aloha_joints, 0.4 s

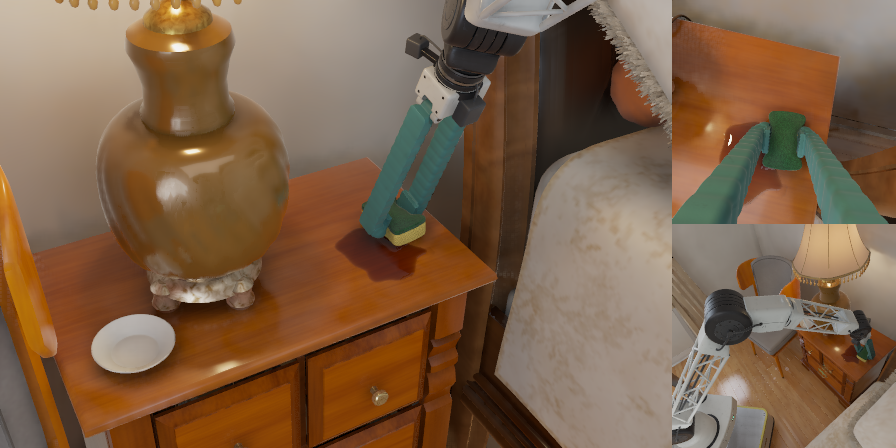R joints -27 41 85 15 35 -36, 999 542 32, 23 28 -93, 79 -62 1, 45. Torso joints 187. Camera -64 340 799, 78 22 -59, 28 -96 1
[-0.467, 0.720, 1.480, 0.263, 0.612, -0.629, 0.24, 0.187]

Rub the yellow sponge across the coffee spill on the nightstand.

[-0.532, 0.691, 1.544, 0.242, 0.571, -0.555, 0.22, 0.187]
